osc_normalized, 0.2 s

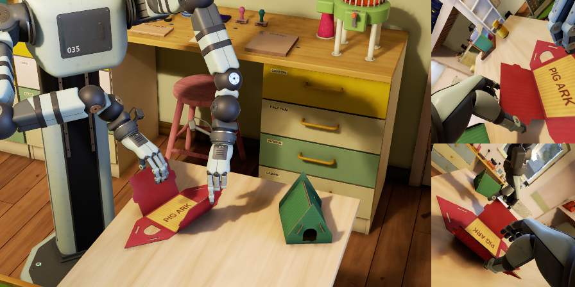R 465 51 94, 16 13 -98, 92 34 19, 60, tips 13 3 104, 18 76 105, 3 75 105, -10 76 102. L 591 160 91, -1 0 -100, -82 57 1, 55, tips 12 7 104, 12 -86 105, 5 -37 62, -8 -34 55. Base. Camera 1829 -471 1046, -77 39 -51, 45 89 1

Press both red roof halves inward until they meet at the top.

[0.035, 0.013, 0.011, 0.007, -0.023, -0.013, -0.49, 0.000, 0.000, 0.000, 0.000, 0.000, 0.000, 0.000, 0.000, 0.000, 0.000, 0.000, 0.000, -0.019, -0.009, 0.007, 0.000, -0.013, -0.022, -0.37, 0.000, 0.000, 0.000, 0.000, 0.000, 0.000, 0.000, 0.000, 0.000, 0.000, 0.000, 0.000, 0.000, 0.000, 0.000]
